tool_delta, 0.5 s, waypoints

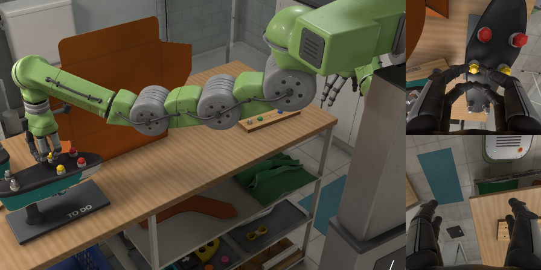R 518 869 1439, 0 100 0, -88 0 -47, 126, tips 18 -74 147, 18 74 147, -18 74 147, -18 -74 147. L -420 796 983, -5 100 -5, 68 0 -73, 13, tips 18 15 146, 18 -14 146, -18 -7 143, -18 6 143. Base. Camera 982, 1 59 81, 100 -1 0

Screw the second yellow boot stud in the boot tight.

R500500500 L510484500509500637487t500491496i500512495m500505498r500496497 B500500500
